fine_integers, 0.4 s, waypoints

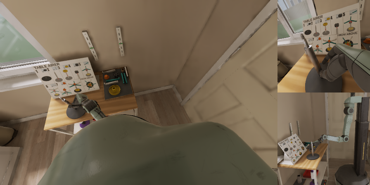R 626 260 78, 21 72 -66, 96 -29 0, 11, tips 14 35 147, 20 79 150, 8 52 89, -14 48 79. Base. Camera 87 -35 797, 45 -25 -86, -49 -87 0
62629,25975,7756,-19924,-14821,-8998,1117,1377,3522,14742,2032,7883,15013,820,5216,8924,-1364,4848,7936,0,0,0

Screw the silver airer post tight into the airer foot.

63009,28790,7557,-19767,-14913,-9026,1528,2407,3114,14882,1981,7913,15022,813,5212,8930,-1341,4842,7882,-16,0,-8
